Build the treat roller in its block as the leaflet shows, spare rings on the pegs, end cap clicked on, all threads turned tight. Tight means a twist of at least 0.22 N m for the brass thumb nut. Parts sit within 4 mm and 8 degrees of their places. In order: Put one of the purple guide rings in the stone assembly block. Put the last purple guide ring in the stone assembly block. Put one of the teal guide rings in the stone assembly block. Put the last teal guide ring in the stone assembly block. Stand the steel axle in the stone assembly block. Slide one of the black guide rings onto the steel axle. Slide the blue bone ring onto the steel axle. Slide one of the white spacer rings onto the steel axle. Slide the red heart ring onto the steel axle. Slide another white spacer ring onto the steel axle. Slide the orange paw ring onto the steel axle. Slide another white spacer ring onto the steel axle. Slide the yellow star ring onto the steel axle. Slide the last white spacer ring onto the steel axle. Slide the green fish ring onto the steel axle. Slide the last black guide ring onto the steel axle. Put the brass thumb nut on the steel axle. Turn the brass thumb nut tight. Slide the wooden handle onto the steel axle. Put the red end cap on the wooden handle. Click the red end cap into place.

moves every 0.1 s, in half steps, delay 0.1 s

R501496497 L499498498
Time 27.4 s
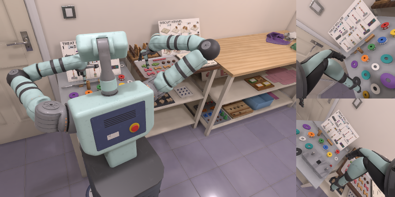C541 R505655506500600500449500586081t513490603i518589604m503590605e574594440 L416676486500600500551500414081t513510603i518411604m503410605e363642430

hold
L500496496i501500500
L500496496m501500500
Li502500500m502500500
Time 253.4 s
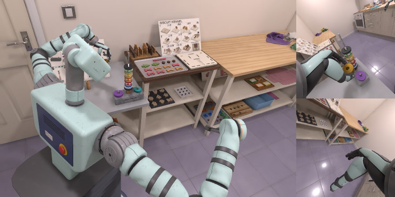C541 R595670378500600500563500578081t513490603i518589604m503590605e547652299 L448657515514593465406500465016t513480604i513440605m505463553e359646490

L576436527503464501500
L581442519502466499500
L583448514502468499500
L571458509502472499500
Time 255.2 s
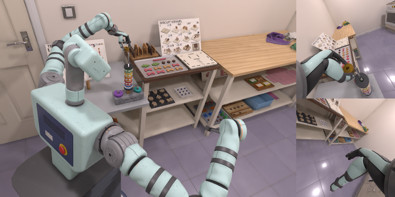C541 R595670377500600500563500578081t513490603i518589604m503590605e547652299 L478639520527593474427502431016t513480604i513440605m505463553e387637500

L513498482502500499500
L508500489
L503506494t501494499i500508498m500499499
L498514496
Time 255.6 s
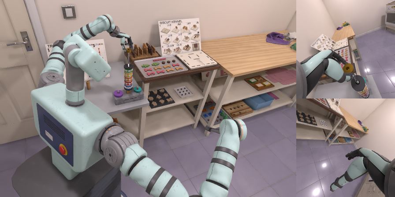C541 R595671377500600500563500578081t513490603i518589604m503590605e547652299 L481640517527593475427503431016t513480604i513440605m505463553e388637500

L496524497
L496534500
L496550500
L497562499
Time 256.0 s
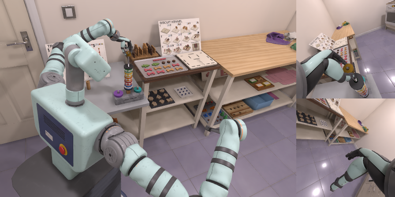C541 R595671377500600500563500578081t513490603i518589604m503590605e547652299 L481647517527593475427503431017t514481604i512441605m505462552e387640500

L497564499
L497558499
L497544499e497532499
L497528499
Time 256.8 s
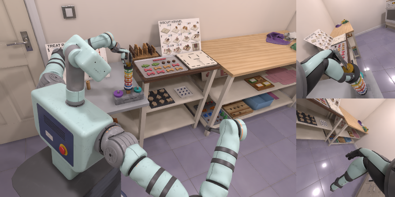C541 R595670377500600500563500578081t513490603i518589604m503590605e547652299 L481664517527593475427503431017t514481604i512441605m505462552e383650500

L498498501500534500500t499490498i502509498
L501498502500552500500t499489498i502510498
L500498500500568500500
L500498500500574500500
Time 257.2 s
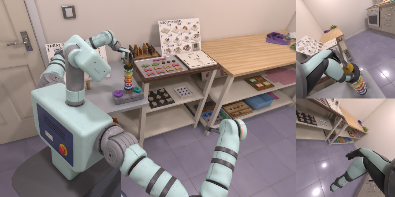C541 R595670377500600500563500578081t513490603i518589604m503590605e547652299 L481664517518593468410503456017t514480604i513441605m505462552e386652500

L502498499500574500500
L502498499500574500500
L502498499502572499500
L501496497502558499500
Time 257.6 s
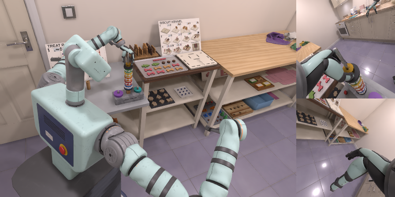C541 R595671377500600500563500578081t513490603i518589604m503590605e547652299 L481664517498593463401503512016t514480604i513441605m505462552e400652501

L499496498500542500500
L497498499500522500500
hold
hold
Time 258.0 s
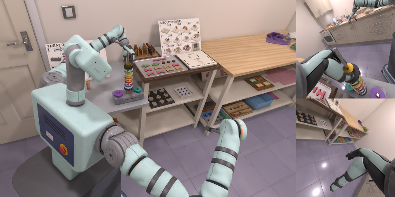C541 R596671377500600500563500578081t513490603i518589604m503590605e547652299 L482664517489593465407503537016t514480604i513441605m505462552e411649501

hold
hold
L495498498500482500500t499495499i501506499
L495496498500458500500t500501500i500501500
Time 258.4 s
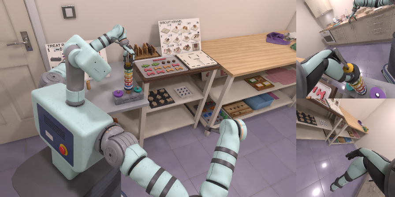C541 R595671377500600500563500578081t513490603i518589604m503590605e547652299 L482664517490593465406503535017t513480604i513441605m505462552e412649501

L493496499500434500500i500499500
L491498500500418500500t502501500i500498500e416526500
L490498499502410499500t501501500i500498500
L492496498501408497500t501503500i500498500
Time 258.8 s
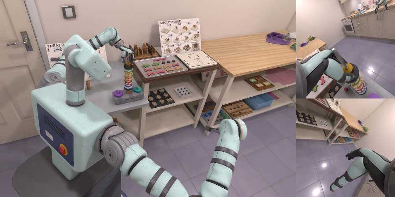C541 R595670377500600500563500578081t513490603i518589604m503590605e547652299 L481664517508593465401502483020t513482604i513439605m505462552e396653501

L494496497499408498500t500505500i500495500m500501504
L495496496499410498500i500494500m500501505
L495496496500410500500t499503500i500496500
L495498496500408500500t499502500i500499500m500500505e518470504
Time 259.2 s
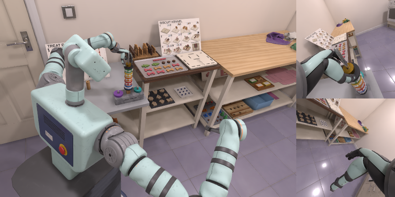C541 R595670377500600500563500578081t513490603i518589604m503590605e547652299 L481664516529593478435503424026t514486604i513433605m505463556e383648500

L498498496500408500500m500500505
L498496496500410500500i500501500
L497494499502426499500m500501503
L498494496502448499500
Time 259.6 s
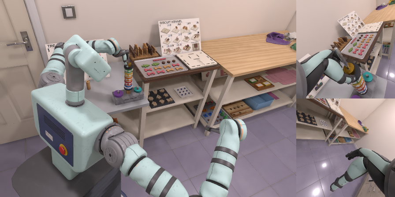C541 R595671377500600500563500578081t513490603i518589604m503590605e547652299 L481664516537593501496503400027t513488604i513433605m505463561e389641501

L496494497500472500500
L497496499
L497498499500498500500
hold
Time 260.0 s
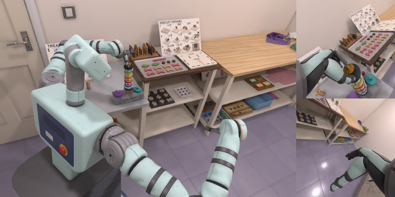C541 R595671377500600500563500578081t513490603i518589604m503590605e547652299 L481663516536593508514503401027t513488604i513433605m505464563e395637501

L497498499
Lt500497500i500503500
Lt500495500i500505500
hold
L497498499498502501500t500496500i500505500
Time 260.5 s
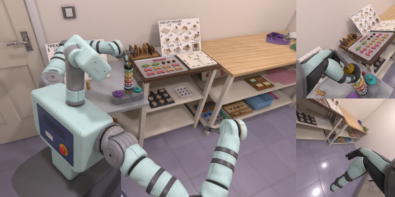C541 R595671377500600500563500578081t513490603i518589604m503590605e547652299 L481663516536593509514504401022t513485604i513437605m505464563e396637501

L497498499498506501500t500496500i500504500
L496498502500520500500m500500499
L496498502500538500500t500493499i501507499m500500498
L496498502500562500500t500490498i501511498m500500497
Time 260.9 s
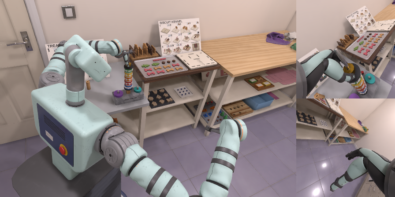C541 R595671377500600500563500578081t513490603i518589604m503590605e547652299 L481664516536593504503503400019t513482605i513439606m505464562e394638501

L497498504499582498500
L498496505499590498500t500489498i501511498m500500497
L499496507499592498500m500500497
L500496504501592497500i502511498e504540500
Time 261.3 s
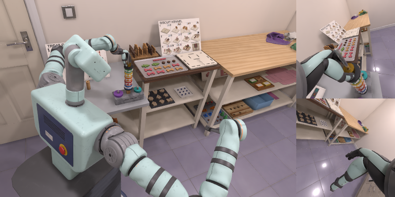C541 R595670377500600500563500578081t513490603i518589604m503590605e547652299 L481664517531593482445502416016t514480604i513441605m505464559e384645500

L504496503501592497500m500500497
L504498503499592498500t499492498i501508498
L504496500500592500500t499495499i500506499m500500497
L504496498502592499500t499496499i500505499m500499499
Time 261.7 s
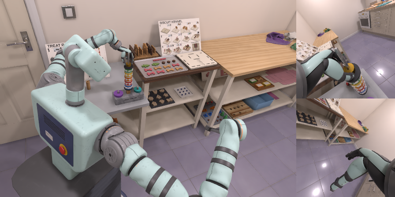C541 R595670378500600500563500578081t513490603i518589604m503590605e547652299 L481664517513593465404502471016t513481605i513441605m505464555e389652501

L503496496502590499500t499497499i500504499m500499500
L503496496500574500500i501504499m500499502
L501496497500552500500m500500502
L496496497502526499500t499492499i501507499
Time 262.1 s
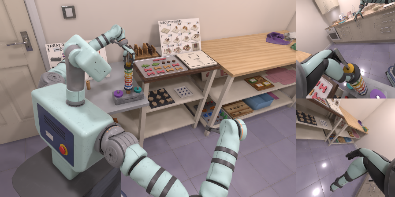C541 R596671378500600500563500578081t513490603i518589604m503590605e547652299 L482664517492593464405503530017t513482604i512441605m505463556e408649501

Lt499490498i501509498m500500499
Lt499493499i501506499
L497498499500500500500t500495499i501504499
hold
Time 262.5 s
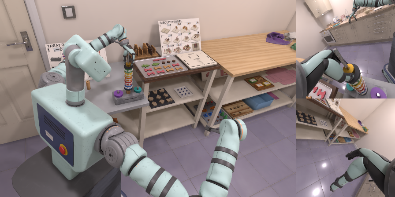C541 R595670377500600500563500578081t513490603i518589604m503590605e547652299 L482664517490593465407503537016t513481604i513441605m505463555e411648501

Lt500496499m500500501
L497498499500496500500i500504500
L496498500500480500500t500499500i500501500m500500501
L495498498500460500500t500501500i500499500m500500499
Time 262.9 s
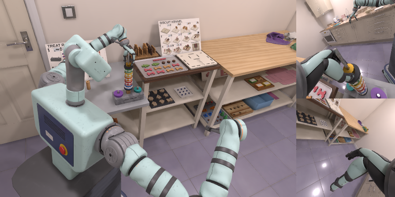C541 R595671377500600500563500578081t513490603i518589604m503590605e547652299 L482664517491593465406503534017t513481604i513441605m505463556e411648501

L493498499500436500500i500498500m500500499
L491498500500418500500t501502500i500498500
L490496499499412498500t501502500i500497500e414510497
L492496498499410498500t501505500i500495500m500500501e424494494
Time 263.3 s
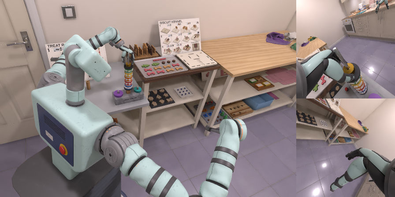C541 R595670377500600500563500578081t513490603i518589604m503590605e547652299 L482664517508593465402502483021t513484604i513438605m505463555e396651501

L494496497499408498500t500504500m500501504
L494498494499408498500m500500505
L494498494500410500500m500500505e490470499
L494498494500408500500m500500504
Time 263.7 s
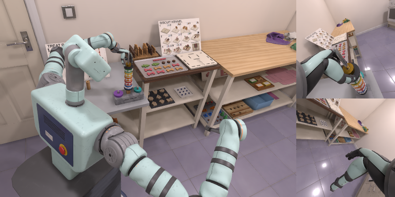C541 R595670377500600500563500578081t513490603i518589604m503590605e547652299 L481664517529593478435503424026t513487604i513434605m505463559e382647500

L497498495499408498500
L499496494499410498500
L498494496500426500500
L498494496501448502500
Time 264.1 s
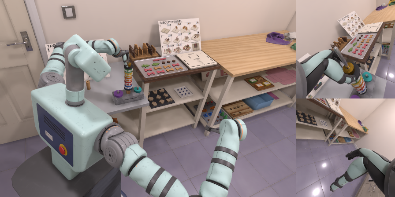C541 R595671377500600500563500578081t513490603i518589604m503590605e547652299 L481664516537593501496503400027t513488604i513434605m505464562e389640501

L497496499500472500500
L497496499500490500500
hold
hold
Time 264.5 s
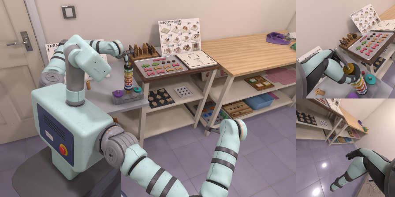C541 R595671377500600500563500578081t513490603i518589604m503590605e547652299 L481664516536593508515503401027t513488604i513434605m505464562e395636501

Lt500497500i500503500
L497498499500502500500t500495500i500505500
Lt500495500i500505500
L497498499500504500500t500495500i500505500
L498496501500520500500t500496500i500504500
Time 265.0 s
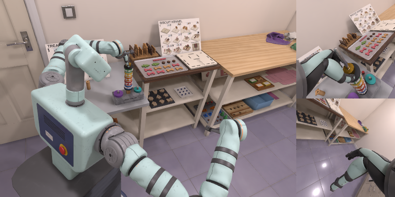C541 R595671377500600500563500578081t513490603i518589604m503590605e547652299 L481664516536593508514503401021t513484604i513437605m505464562e395636501

L496498502499538498500i501504499
L495500503497562499500t500494499i501508499m500500498
L497498504498582501500m500500497
L500496504502590499500t500494499
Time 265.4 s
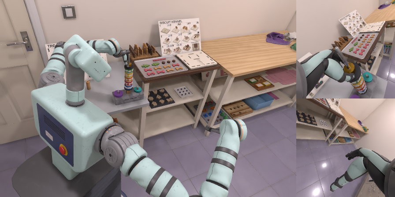C541 R595671377500600500563500578081t513490603i518589604m503590605e547652299 L481664516536593496485502401018t513481605i513439605m506464562e388640501

L500496504501592497500t500494499i501507499m500500497
L500498504499592498500t500492498i501508498m500500497
L502496504499592498500e530538504
L501496502502592499500t500491498i501510498m500500497
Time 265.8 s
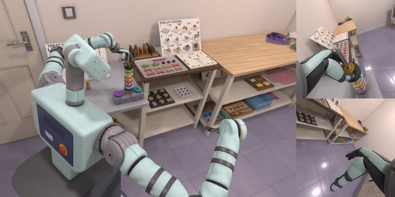C541 R595670377500600500563500578081t513490603i518589604m503590605e547652299 L481664517526593474426502433016t513481604i513441605m506463558e383647500

L503498501502594499500
L504496498500594500500t500490498i502511498m500500497
L503496496500588500500
L503496496501572497500t499491499i501510498m500499498
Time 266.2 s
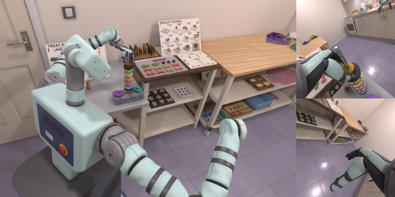C541 R595670378500600500563500578081t513490603i518589604m503590605e547652299 L481664517503593463400502497016t513480604i513441605m506463555e398651501

L501496497502552499500t500493499i501509498
L498496496503528501500t499494499i500507499
Lt499496499i501505499m500500501
L496496500500500500500i501504499m500500502
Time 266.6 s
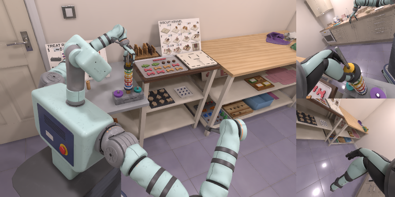C541 R596671377500600500563500578081t513490603i518589604m503590605e547652299 L482664517489593465407503537016t513481605i512441605m506463553e411648501

Lt499497499i501504499m500501503
Lt499498499i500503499m500501504
Lt500496499i501505499
Lt500495499
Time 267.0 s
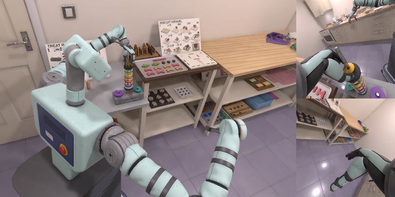C541 R595671377500600500563500578081t513490603i518589604m503590605e547652299 L482664517489593465407503537017t513482604i512441605m506463556e412647501

L496496497t500494499
Li501505499m500499499
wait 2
L495494498500482500500t500497500i500503500
L495494498500460500500t500501500i499500500m500501501
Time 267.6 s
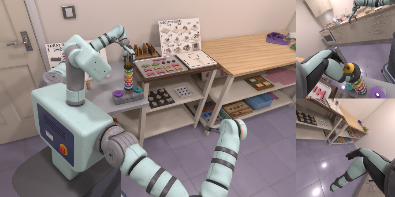C541 R595671377500600500563500578081t513490603i518589604m503590605e547652299 L482664517489593465406503535017t513481604i513441605m506463557e412647501

L493496499500436500500i500499500
L490498499500416500500t501502500i500498500
L490496499499410498500t501502500i501498500
L490498499501408497500t500503500i500498500e424492494
